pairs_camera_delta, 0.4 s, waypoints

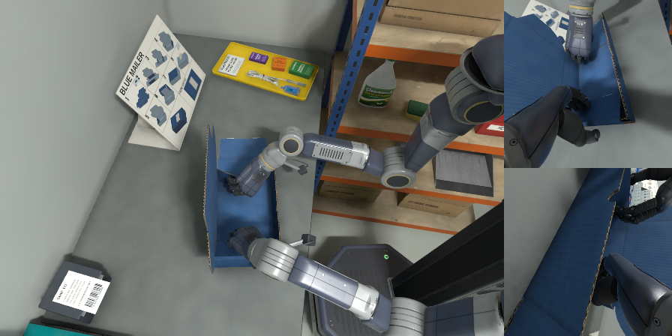R -45 54 1063, -59 11 80, -36 85 -38, 0, tips 9 38 124, 20 50 125, 3 49 123, -12 48 121, -27 48 109. L -5 227 909, -10 64 76, 42 72 -55, 52, tips 15 -15 125, 21 -81 125, 4 -84 125, -13 -86 122, -27 -87 109. Base. Camera 1760, 1 -52 -85

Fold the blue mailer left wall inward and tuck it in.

R: position x=+2 y=+8 z=+12 rotation rx=-0.2 ry=+1.1 rz=-1.1 thumb thumb_x=+9 thumb_y=+36 thumb_z=-18 index index_x=-1 index_y=-20 index_z=-10 middle middle_x=+2 middle_y=-6 middle_z=-3 ring ring_x=+1 ring_y=-3 ring_z=-1 little little_x=+0 little_y=+0 little_z=+0 | L: position x=-18 y=+27 z=+17 rotation rx=-9.4 ry=+6.3 rz=+15.1 grip=+11 thumb thumb_x=+0 thumb_y=+7 thumb_z=-1 index index_x=+0 index_y=-4 index_z=+0 middle middle_x=+0 middle_y=-4 middle_z=+1 ring ring_x=+0 ring_y=+0 ring_z=+0 | base forward=+0 left=+0 turn_left=+0.0
